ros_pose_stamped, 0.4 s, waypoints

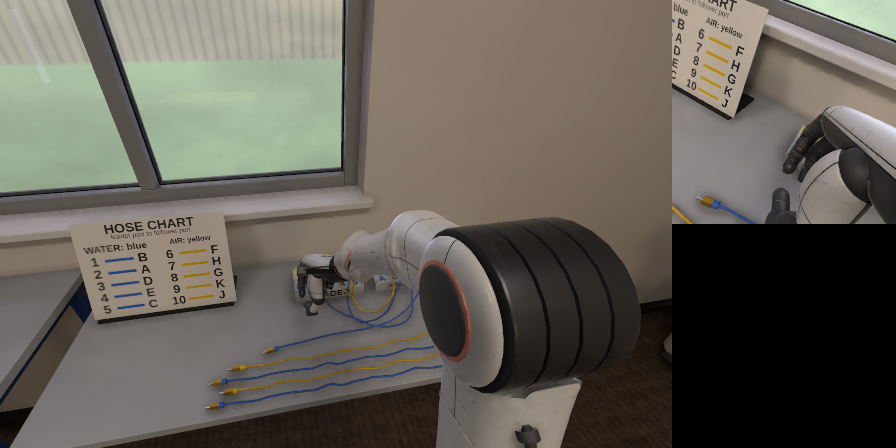R 600 123 143, -5 31 -95, 99 15 0, 10, tips 25 44 154, 25 89 157, 9 61 105, -14 57 94, -30 55 84. Base. Camera 28 141 774, 82 -15 -56, -18 -98 0
pose: {position: {x: 0.5996, y: 0.1234, z: 0.1434}, orientation: {x: -0.643, y: -0.749, z: -0.102, w: 0.122}}
gripper: {position: 0.0099}
thumb: {thumb_x: 0.0245, thumb_y: 0.0441, thumb_z: 0.1542}
index: {index_x: 0.0247, index_y: 0.0893, index_z: 0.1566}
middle: {middle_x: 0.0090, middle_y: 0.0612, middle_z: 0.1055}
ring: {ring_x: -0.0141, ring_y: 0.0570, ring_z: 0.0938}
little: {little_x: -0.0300, little_y: 0.0554, little_z: 0.0842}
base: {forward: 0.0000, left: 0.0000, turn_left: 0.000}

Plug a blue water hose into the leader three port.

pose: {position: {x: 0.5721, y: 0.1963, z: 0.0357}, orientation: {x: -0.611, y: -0.742, z: -0.174, w: 0.213}}
gripper: {position: 0.0103}
thumb: {thumb_x: 0.0241, thumb_y: 0.0433, thumb_z: 0.1547}
index: {index_x: 0.0243, index_y: 0.0891, index_z: 0.1567}
middle: {middle_x: 0.0089, middle_y: 0.0616, middle_z: 0.1054}
ring: {ring_x: -0.0142, ring_y: 0.0571, ring_z: 0.0936}
little: {little_x: -0.0296, little_y: 0.0553, little_z: 0.0842}
